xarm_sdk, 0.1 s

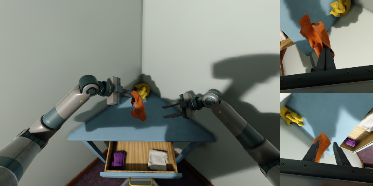R 522 -155 980, 19 67 -72, -96 -2 -26, 49. L 563 26 1086, 34 -69 -64, 91 6 42, 2. Base. Head 0 49. Camera 133 0 1597, 66 0 -75, 0 -100 0
right.set_servo_cartesian([521.8, -154.5, 979.7, -159.7, 40.2, -75.7])
right.set_gripper_position(329)
left.set_servo_cartesian([563.1, 26.1, 1086.0, 146.9, 40.3, 71.0])
left.set_gripper_position(12)
base.move(0.0, 0.0, 0.0)
head.move(0.0, 48.6)

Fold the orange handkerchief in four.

right.set_servo_cartesian([521.8, -154.4, 979.8, -159.7, 40.2, -75.7])
left.set_servo_cartesian([563.1, 23.3, 1131.2, 146.9, 39.9, 71.1])
left.set_gripper_position(11)
base.move(0.0, 0.1, 0.0)
